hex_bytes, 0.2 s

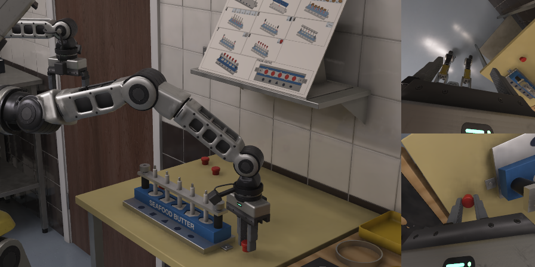R 113 721 1311, 1 100 0, -53 1 84, 25. L -405 509 1856, 0 100 0, 91 0 -42, 110. Base. Camera 757, 0 32 95, 100 0 0

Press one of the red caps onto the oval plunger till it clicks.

7DA87E67C81C806676FFC800800800800800800000800800800
